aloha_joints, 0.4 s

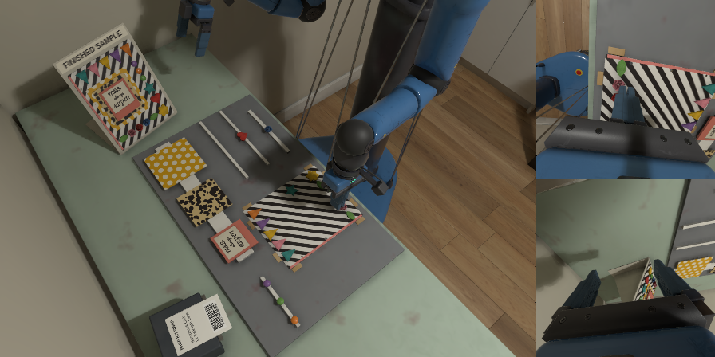R joints 25 -9 135 10 -106 -21, 396 -326 953, 37 0 -93, 0 100 0, 94. L joints 10 -15 121 -4 -100 -101, 352 278 839, 9 9 -99, 100 0 9, 2. Torso joints 703. Base. Camera 768 559 1692, -32 -43 -84, -81 59 0
[0.170, -0.268, 2.119, -0.073, -1.745, -1.756, 0.02, 0.442, -0.158, 2.358, 0.167, -1.847, -0.369, 1.00, 0.703, 0.000, 0.000, 0.000]

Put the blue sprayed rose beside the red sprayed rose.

[0.080, -0.259, 2.172, -0.077, -1.827, -1.665, 0.37, 0.442, -0.157, 2.358, 0.167, -1.849, -0.369, 1.00, 0.703, 0.000, 0.000, 0.000]
